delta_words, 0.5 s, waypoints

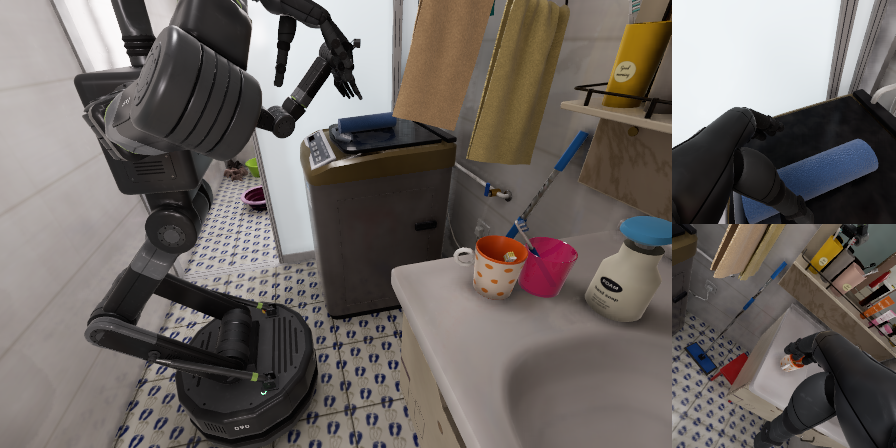R -46 54 590, 0 100 0, 99 0 16, 96, tips 15 -12 123, 21 106 124, 4 106 125, -13 107 122, -28 104 102. L 71 210 1370, 49 87 8, 16 1 -99, 96, tips 15 12 123, 21 -104 125, 4 -107 125, -12 -107 122, -28 -105 102. Camera 1251, -4 52 85, 100 8 0

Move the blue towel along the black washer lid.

R right 0 tipaway 0 L left 15 up 25 near 15 cw 1t500500501i500498500m500500500l500500500
